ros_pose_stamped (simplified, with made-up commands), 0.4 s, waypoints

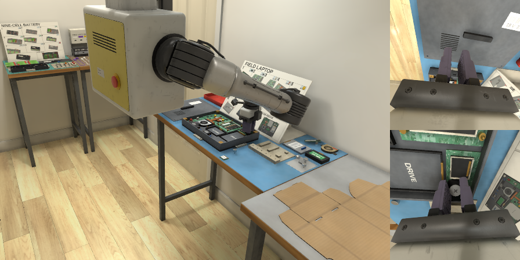R 520 -44 48, 0 0 -100, 98 18 0, 19. L 439 392 125, 0 0 -100, 100 -8 0, 15. Base. Camera -433 -840 624, 57 70 -44, 79 -62 3
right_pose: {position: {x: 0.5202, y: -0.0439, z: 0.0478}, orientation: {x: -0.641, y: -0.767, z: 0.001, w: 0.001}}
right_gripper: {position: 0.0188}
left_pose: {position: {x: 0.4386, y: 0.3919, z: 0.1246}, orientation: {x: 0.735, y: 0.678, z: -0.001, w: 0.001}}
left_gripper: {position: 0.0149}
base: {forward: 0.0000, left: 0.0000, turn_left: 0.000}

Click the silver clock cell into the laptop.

right_pose: {position: {x: 0.5197, y: -0.0434, z: 0.0398}, orientation: {x: -0.642, y: -0.767, z: 0.000, w: 0.002}}
right_gripper: {position: 0.0139}
left_pose: {position: {x: 0.4386, y: 0.3920, z: 0.1246}, orientation: {x: 0.735, y: 0.678, z: -0.001, w: 0.001}}
